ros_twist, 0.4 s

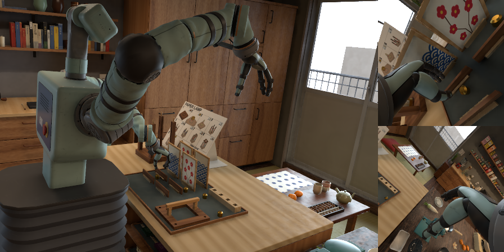R 380 -408 525, 0 0 -100, 100 0 0, 81, tips 13 -10 103, 18 89 104, 3 89 105. L 452 201 57, 0 17 -98, -100 0 0, 33, tips 12 -16 104, 18 -62 105, 3 -62 105. Base. Camera -251 -1069 664, 53 80 -27, 84 -53 8

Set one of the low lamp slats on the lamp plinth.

right_twist: {linear: {x: 0.000, y: 0.000, z: 0.000}, angular: {x: 0.00, y: 0.00, z: 0.00}}
right_gripper: {position: 0.081}
right_thumb: {thumb_x: 0.000, thumb_y: 0.000, thumb_z: 0.000}
right_index: {index_x: 0.000, index_y: 0.000, index_z: 0.000}
right_middle: {middle_x: 0.000, middle_y: 0.000, middle_z: 0.000}
left_twist: {linear: {x: 0.000, y: 0.000, z: -0.017}, angular: {x: 0.00, y: 0.00, z: 0.00}}
left_gripper: {position: 0.028}
left_thumb: {thumb_x: 0.000, thumb_y: -0.011, thumb_z: 0.000}
left_index: {index_x: 0.001, index_y: 0.011, index_z: 0.000}
left_middle: {middle_x: 0.000, middle_y: 0.013, middle_z: 0.000}
cmd_vel: {linear: {x: 0.000, y: 0.000}, angular: {z: 0.000}}
